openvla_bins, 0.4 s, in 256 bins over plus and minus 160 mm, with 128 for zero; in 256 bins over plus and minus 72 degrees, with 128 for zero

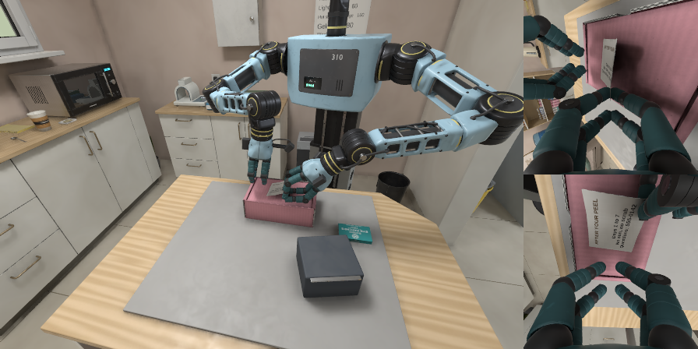R -8 8 718, -6 83 56, -15 54 -82, 12, tips 19 -14 131, 19 14 131, -19 14 131, -19 -14 131. L 73 52 666, -70 53 48, 70 65 30, 0, tips 18 5 130, 19 -6 131, -19 -4 130, -19 6 130. Base. Camera 1420, -4 -84 -54

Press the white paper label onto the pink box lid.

143 147 134 128 128 128 27 128 128 128 128 128 128 128 128 128 128 128 128 130 134 131 127 132 122 0 128 134 131 128 119 134 128 120 134 128 137 134 128 128 128
